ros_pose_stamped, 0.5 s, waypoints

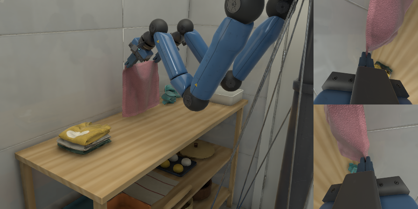R 600 -81 285, 69 -1 -72, 72 0 69, 5. L 600 130 289, 69 -1 -72, -72 1 -69, 3. Base. Camera -243 1119 526, 54 -78 -31, -82 -58 2
right_pose: {position: {x: 0.5999, y: -0.0813, z: 0.2853}, orientation: {x: 0.656, y: 0.657, z: 0.260, w: 0.265}}
right_gripper: {position: 0.0051}
left_pose: {position: {x: 0.6005, y: 0.1297, z: 0.2893}, orientation: {x: -0.653, y: 0.659, z: -0.265, w: 0.263}}
left_gripper: {position: 0.0028}
base: {forward: 0.0000, left: 0.0000, turn_left: 0.000}

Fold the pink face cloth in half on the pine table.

right_pose: {position: {x: 0.5999, y: -0.0812, z: 0.2854}, orientation: {x: 0.656, y: 0.657, z: 0.260, w: 0.265}}
right_gripper: {position: 0.0067}
left_pose: {position: {x: 0.6004, y: 0.1297, z: 0.2893}, orientation: {x: -0.653, y: 0.659, z: -0.265, w: 0.263}}
left_gripper: {position: 0.0000}
base: {forward: 0.0000, left: 0.0001, turn_left: 0.000}
